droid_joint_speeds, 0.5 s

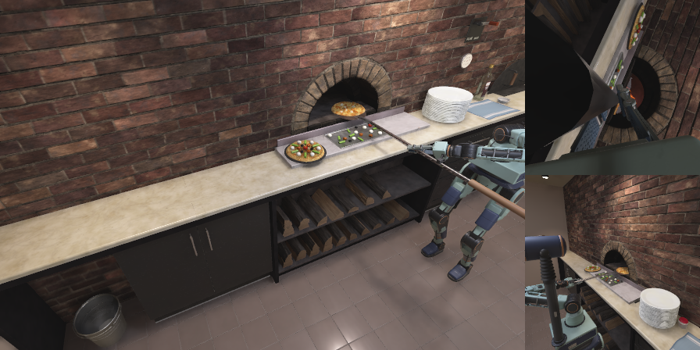R joints -68 76 -84 132 31 4 -70, 492 -220 96, 39 -88 -29, 60 0 80, 20. Torso joints 408. Base. Camera 1835 760 1030, -30 -74 -60, -91 41 -5

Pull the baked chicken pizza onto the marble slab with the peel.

[-0.53, 0.45, -0.22, -0.24, 0.01, 0.86, 0.22, 1.00, -0.005, 0.000, 0.000, 0.000]
